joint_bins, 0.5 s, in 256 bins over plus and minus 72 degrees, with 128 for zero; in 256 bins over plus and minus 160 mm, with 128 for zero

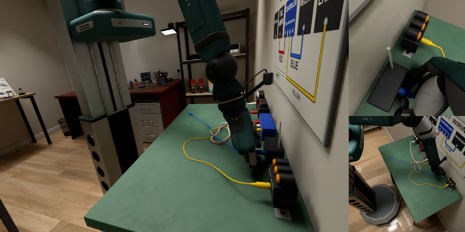R joints 11 84 76 3 79, 636 -73 29, 25 56 -79, 17 -83 -53, 10, tips 16 29 106, 17 66 108, 7 43 71. Torso joints 936. Base. Camera 715 -506 298, -58 75 -33, 81 57 -12

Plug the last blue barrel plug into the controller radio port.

132 113 159 108 110 26 129 128 128 128 128 128 128 128 129 128 128 128 128
